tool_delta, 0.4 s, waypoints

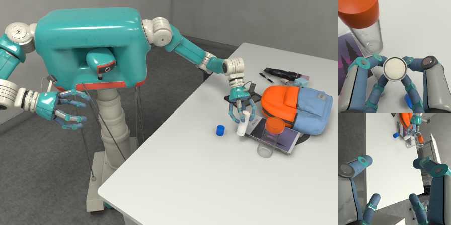R -274 441 562, 87 44 21, 33 -21 -92, 86, tips 0 -53 123, 46 0 123, 0 46 123, -46 0 123. L 292 564 674, 17 71 -69, -46 -56 -69, 33, tips 0 23 122, 23 0 122, 0 -23 123, -23 0 123. Camera 678, 0 62 79, 100 0 0

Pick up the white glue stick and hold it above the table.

R497513545499525523483t500510500i494500500m500494500r506500500 L445556500501478475485t500492496i486500494m500515494r515500494
